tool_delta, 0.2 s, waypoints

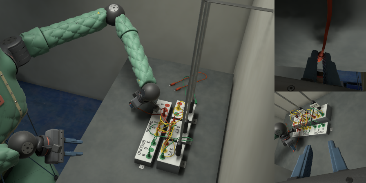R -197 942 720, 74 55 37, 6 50 -86, 31. L -3 1205 1206, -40 82 41, -69 3 -72, 11. Base. Camera 1249, 1 68 74, 100 -1 0

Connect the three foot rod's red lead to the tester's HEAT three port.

R500500500 L484498478504515494489 B500500500
